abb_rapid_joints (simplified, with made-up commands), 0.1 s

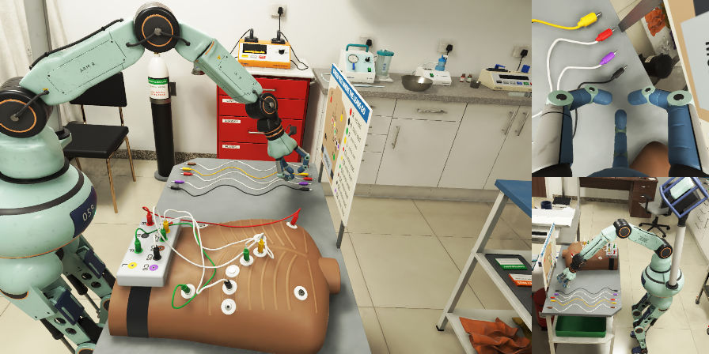R joints -16 49 79 -32 22 107, 684 161 68, 49 -4 -87, 39 -89 25, 25, tips 0 -21 133, 17 10 133, -17 11 132. Torso joints 303. Base. Camera 538 -828 631, 5 86 -50, 100 -2 6
MoveAbsJ [-16.5,48.7,79.3,-32.2,21.9,106.6], v10, fine, tool0;
g_MoveTo 24.9;
Set_thumb [0.0,-21.1,132.5];
Set_index [17.3,10.1,132.6];
Set_middle [-17.2,10.6,132.4];
Set_torso [302.9];
Set_base [0.0,0.0,0.0];

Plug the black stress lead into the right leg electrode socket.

MoveAbsJ [-17.0,53.3,74.6,-33.7,21.9,108.3], v200, fine, tool0;
Set_thumb [0.0,-21.0,132.5];
Set_index [17.3,10.2,132.6];
Set_middle [-17.2,10.6,132.5];
Set_base [-0.1,0.2,0.0];
